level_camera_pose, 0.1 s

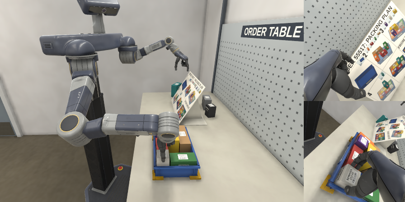R 36 474 541, 2 100 0, 1 -1 100, 53, tips 15 11 125, 24 79 125, 6 79 126, -10 43 55, -22 42 50. L 228 280 1258, 0 100 0, -90 0 43, 53, tips 15 0 124, 15 -93 126, 6 -44 74, -10 -40 66, -21 -40 59. Base. Camera 1421, -1 40 92, 100 2 0
R509618385502600500501499600053t500500500i500500500m500500500r500500500l500500500 L557570564500600500410500543053t500500500i500500500m500500500r500500500l500500500 B500500500

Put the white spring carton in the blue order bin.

R509614384502600500507500600070t500490500i500512500m500512500r500498504l500498504 L557575577500600500412500547053r500500499
